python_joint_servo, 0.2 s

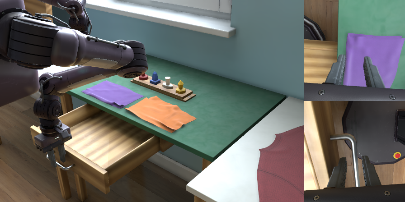R joints 68 5 -122 113 -67 -34 108, 186 -12 688, 0 0 -100, -100 0 0, 26. L joints 104 38 -123 89 -66 11 50, 526 235 846, 0 0 -100, 100 0 0, 32. Torso joints 688. Base. Camera -292 -917 1430, 64 60 -47, 67 -74 -4
right.servo_j([1.184, 0.092, -2.133, 1.980, -1.165, -0.591, 1.878])
right.gripper.move(0.026)
left.servo_j([1.822, 0.669, -2.144, 1.561, -1.157, 0.198, 0.877])
left.gripper.move(0.032)
torso.move(0.688)
base.move(0.000, 0.000, 0.000)

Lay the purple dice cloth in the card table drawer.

right.servo_j([1.256, 0.091, -2.073, 2.076, -1.253, -0.530, 1.981])
right.gripper.move(0.032)
